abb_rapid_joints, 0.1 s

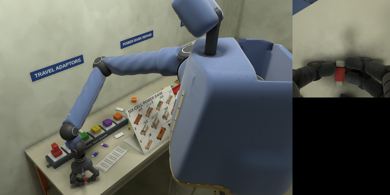R joints 74 30 -108 104 -68 -20 143, 625 -96 2, 0 0 -100, 94 34 0, 15, tips 0 -21 158, 15 16 160, -15 17 160. Torso joints 916. Base. Camera 205 795 1134, 7 -84 -54, -100 -8 -1
MoveAbsJ [74.0,29.9,-107.9,104.2,-68.0,-19.8,143.0], vmax, fine, tool0;
g_MoveTo 15.1;
Set_thumb [0.0,-21.4,158.1];
Set_index [15.2,15.8,159.6];
Set_middle [-15.2,16.8,159.5];
Set_torso [916.1];
Set_base [0.0,0.0,0.0];

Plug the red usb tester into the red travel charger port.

MoveAbsJ [73.9,29.9,-108.0,104.1,-67.9,-19.9,142.9], vmax, fine, tool0;
g_MoveTo 0.1;
Set_thumb [0.0,-7.8,151.3];
Set_index [15.2,5.8,154.7];
Set_middle [-15.2,6.9,154.6];
